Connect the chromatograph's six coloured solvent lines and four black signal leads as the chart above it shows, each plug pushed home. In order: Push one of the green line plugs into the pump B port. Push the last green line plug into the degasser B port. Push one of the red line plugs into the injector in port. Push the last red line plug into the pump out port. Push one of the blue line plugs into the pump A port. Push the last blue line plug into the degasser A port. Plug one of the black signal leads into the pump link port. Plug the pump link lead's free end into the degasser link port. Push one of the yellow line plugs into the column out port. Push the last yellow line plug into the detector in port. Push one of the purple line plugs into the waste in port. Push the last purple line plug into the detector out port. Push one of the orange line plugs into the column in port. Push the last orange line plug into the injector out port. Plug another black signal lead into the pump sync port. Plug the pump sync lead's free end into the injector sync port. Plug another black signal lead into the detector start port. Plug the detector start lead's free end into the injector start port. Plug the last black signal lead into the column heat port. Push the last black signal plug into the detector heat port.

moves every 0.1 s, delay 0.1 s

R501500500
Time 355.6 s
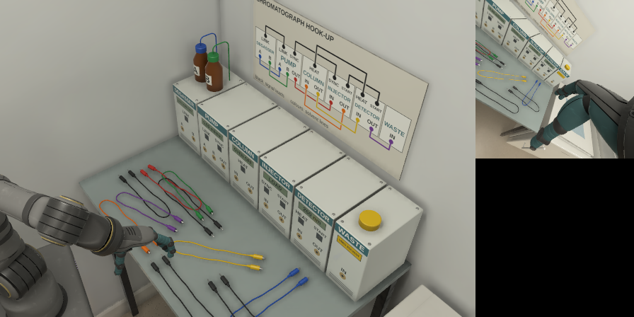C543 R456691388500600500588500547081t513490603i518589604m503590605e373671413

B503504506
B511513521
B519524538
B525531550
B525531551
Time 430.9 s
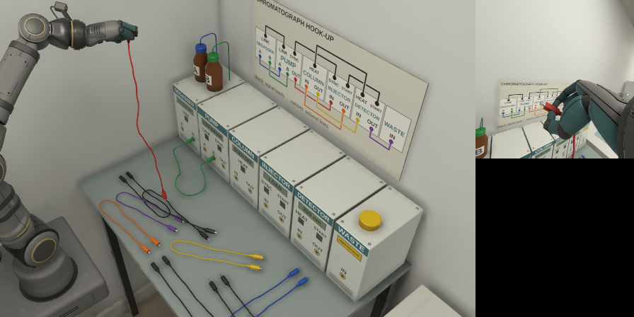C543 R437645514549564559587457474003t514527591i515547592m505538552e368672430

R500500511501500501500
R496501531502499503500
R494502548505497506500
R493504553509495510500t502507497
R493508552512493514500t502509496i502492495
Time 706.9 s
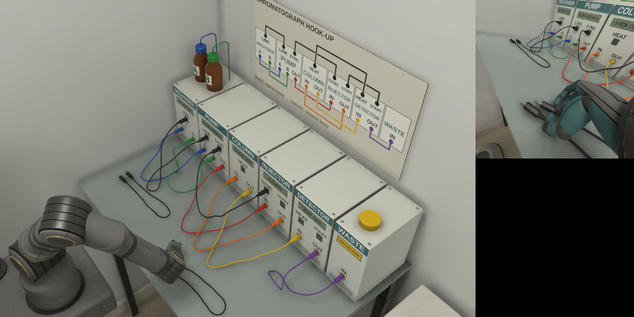C543 R446789458457588519541500591009t515524590i515555592m505536563e416685407

hold
hold
hold
hold
Rt500502500i500497500
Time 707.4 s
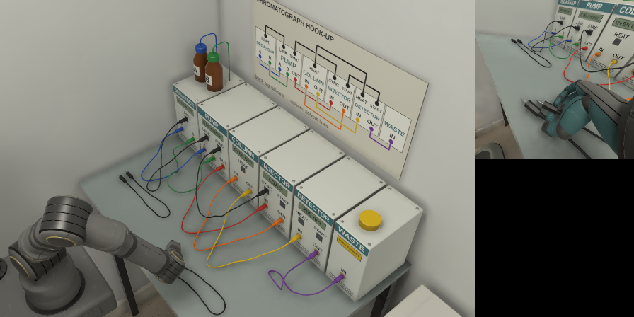C543 R446789458457588519541500591009t515524590i515555592m505536563e416685407

Rt500505500i500495500
Ri501495500
Ri501495500
Rt499500500
Rt500500499i500497498m500500499
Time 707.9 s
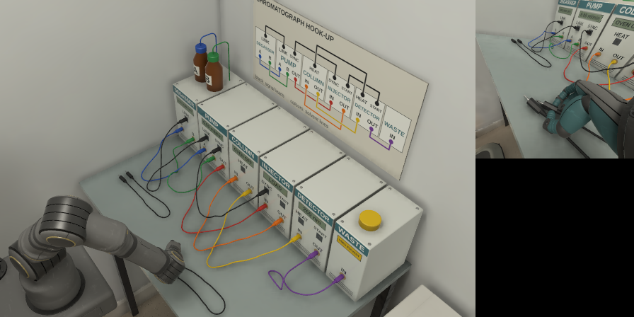C543 R446789458457588519541500591003t515527591i515550592m505536563e416685407

Rt500503498i501494497m500500497
Rt500507497i501492496
Rm500500497
R500497500m500500497
R500493500
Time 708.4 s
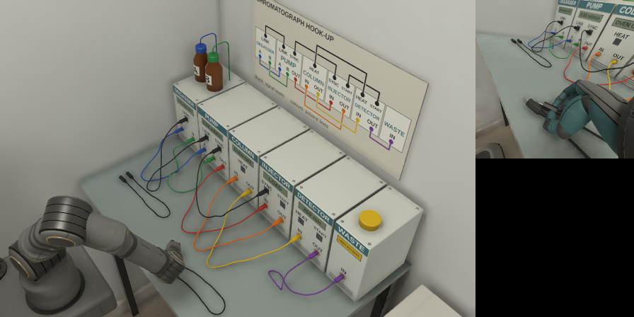C543 R446789458457588519541500591002t515527590i515548591m505536559e416685407

R500487500m500500497
R500482500i501493497
R501479500
R501478500t501507497m500500497
R500483500
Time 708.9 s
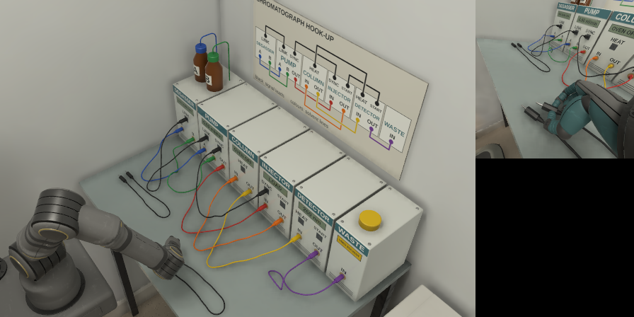C543 R446783458457588519541500591002t514527590i515548592m506536556e412682410

hold
hold
Rm500501499
hold
hold
R506497500496502503500t501511495i502490494
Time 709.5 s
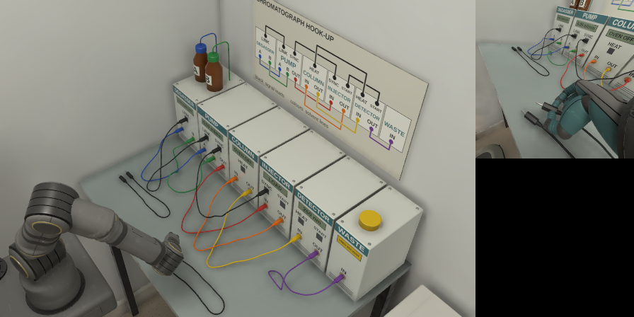C543 R446780458457588519541500591003t514527590i515548592m505537553e410680411

R512495499491504505500t502514494i503487492
R521491497484508507500t502514493
R531487495478514507500t502514493i503487492
R543483491475521506500
R553479488475527504500
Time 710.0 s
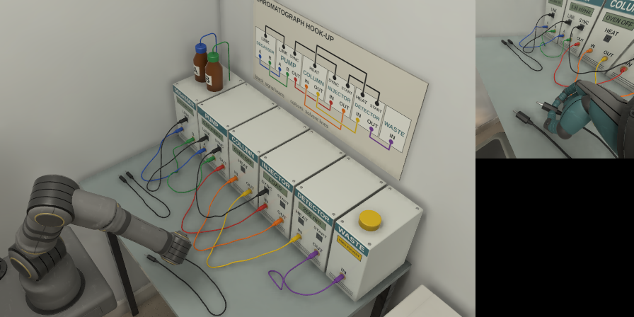C543 R454777456452587507551521584002t514528590i515547592m505537553e409679417

R560478486478531502500
R563477484480534500500
R564478483483536498500
R564479483486537496500
R564480482489538494500
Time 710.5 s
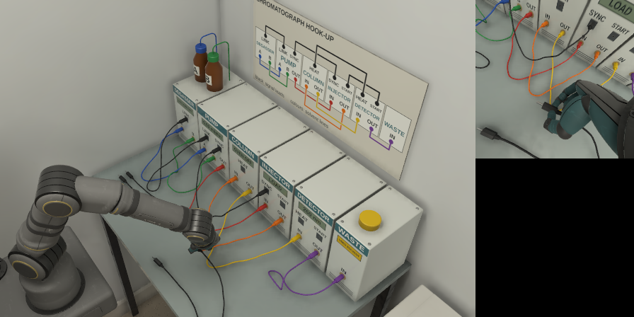C543 R477769451453588505579539547002t514528590i515547592m505537553e412680422

R564480482491538493500
R564481482493539492500
R564482482494539490500
R564483483496539489500
R564484484498538487500
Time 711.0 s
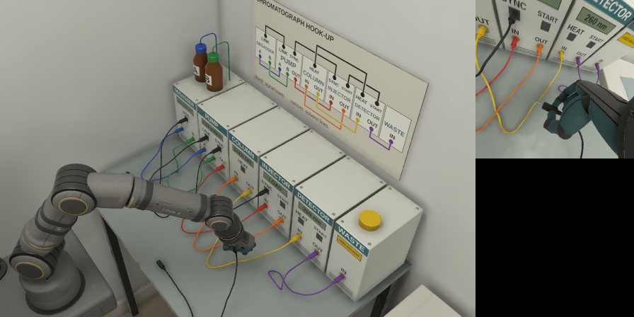C543 R502762445468593517594533498002t514528590i515547592m505537553e419683427

R565485486500538486500
R565488488501537484500
R566493493503536483500
R565498498504536482500
R558503504505535481500
